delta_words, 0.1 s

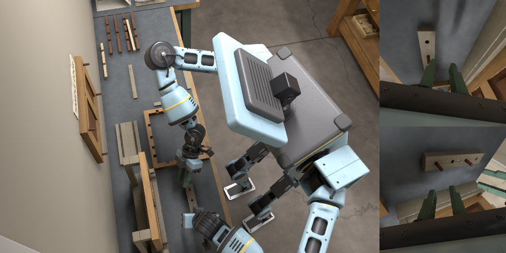R -24 1290 467, -22 78 -59, 57 -39 -73, 27. L 4 1296 334, -29 88 38, -96 -27 -10, 27. Base. Camera 1374, 0 87 48, 100 0 0

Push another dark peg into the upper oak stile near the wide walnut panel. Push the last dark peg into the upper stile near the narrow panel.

R right 9 down 2 near 3 tipaway 1 ccw 16 tipleft 9 L right 6 away 10 tipaway 7 ccw 6 tipright 3 open 1 B500500500
